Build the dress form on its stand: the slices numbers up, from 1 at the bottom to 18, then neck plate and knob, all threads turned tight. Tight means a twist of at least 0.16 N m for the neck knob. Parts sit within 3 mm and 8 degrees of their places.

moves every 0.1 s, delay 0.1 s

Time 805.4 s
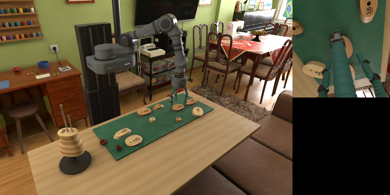C529 R551673526500600500409500542088e530545535

R502516501500499500500
R501514501
R500511500500500499479
R500507500
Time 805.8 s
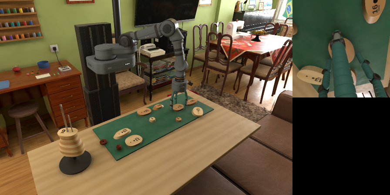C529 R552680526500600500409500541088e532550535

hold
hold
hold
hold
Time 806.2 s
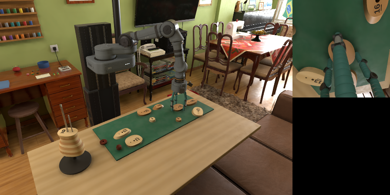C529 R552680526500600500409500541076e532551534

hold
hold
hold
R500499500
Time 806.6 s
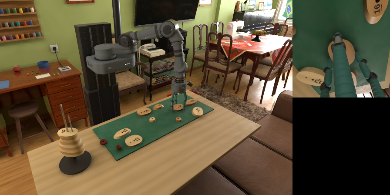C529 R552680526500600500409500541076e532551534

R500496500
R500487500
R500479500
R500476500
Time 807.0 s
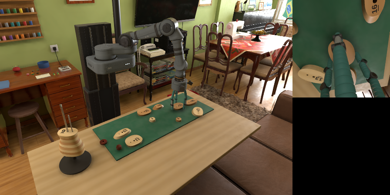C529 R552675526501600500409501541076e530546535

R499479500
R500488500
hold
hold
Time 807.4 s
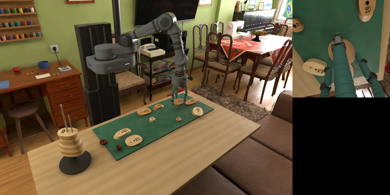C529 R552669526500600500409500541076e529541536

R500500500
R499499499500499500500
R494496492500496500500
R487491483500493500500
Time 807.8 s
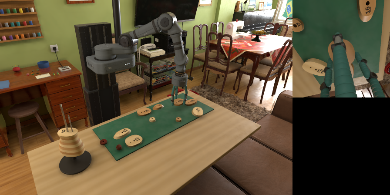C529 R551669525500600500408500539076e528541535

R478485472501488500500
R471481463501484501500
R466477456500481501500
R464475453500480501500
